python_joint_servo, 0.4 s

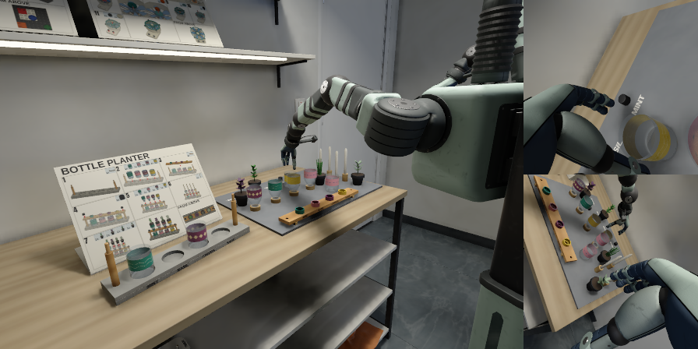R joints 170 -9 -46 121 -69 -34 -42, 389 -237 1132, 1 0 -100, 64 76 1, 81, tips 13 -10 103, 18 89 104, 3 90 105, -11 90 102. L joints 111 -8 -15 55 -11 -19 18, 716 192 913, 0 1 -100, -100 -6 0, 77, tips 13 5 104, 20 -84 106, 5 -84 105, -8 -34 55. Torso joints 711. Base. Camera -389 629 1218, 93 -25 -28, -28 -96 -5
right.servo_j([2.963, -0.151, -0.798, 2.118, -1.199, -0.591, -0.733])
right.gripper.move(0.081)
right.move_thumb(0.013, -0.010, 0.103)
right.move_index(0.018, 0.089, 0.104)
right.move_middle(0.003, 0.090, 0.105)
right.move_ring(-0.011, 0.090, 0.102)
left.servo_j([1.943, -0.137, -0.263, 0.961, -0.189, -0.333, 0.306])
left.gripper.move(0.077)
left.move_thumb(0.013, 0.005, 0.104)
left.move_index(0.020, -0.084, 0.106)
left.move_middle(0.005, -0.084, 0.105)
left.move_ring(-0.008, -0.034, 0.055)
torso.move(0.711)
base.move(0.000, 0.000, 0.000)

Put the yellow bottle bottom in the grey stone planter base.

left.servo_j([1.873, -0.135, -0.259, 0.920, -0.169, -0.306, 0.307])
left.gripper.move(0.063)
left.move_thumb(0.013, -0.002, 0.105)
left.move_index(0.020, -0.077, 0.106)
left.move_middle(0.005, -0.077, 0.105)
